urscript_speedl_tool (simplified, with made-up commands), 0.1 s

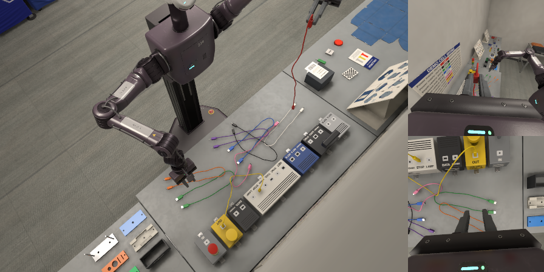R -193 1225 405, 17 97 -18, -74 0 -67, 30. L 289 686 770, -49 41 -77, -84 0 54, 12. Base. Camera 1438, -9 88 46, 99 10 0

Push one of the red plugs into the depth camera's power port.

right: speedl(in_tool([0.000, 0.000, 0.000, 0.00, 0.00, 0.00]), a=5)
right: rq_move(187)
left: speedl(in_tool([0.000, 0.000, 0.000, 0.00, 0.00, 0.00]), a=5)
left: rq_move(255)
set_base([0.000, 0.000, 0.00])
